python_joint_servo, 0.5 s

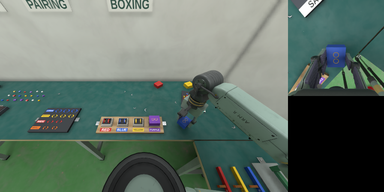R joints 104 97 -73 130 -73 98 -98, 501 -216 63, 0 0 -100, -81 -59 0, 47. Torso joints 574. Base. Head 0 45. Camera 237 0 506, 71 0 -71, 0 -100 0
arm.servo_j([1.814, 1.698, -1.275, 2.267, -1.281, 1.714, -1.705])
arm.gripper.move(0.047)
torso.move(0.574)
base.move(0.000, 0.000, 0.000)
head.move(-0.002, 0.785)

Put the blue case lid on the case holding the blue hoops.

arm.servo_j([1.621, 1.861, -1.188, 2.383, -1.099, 1.613, -1.156])
arm.gripper.move(0.045)
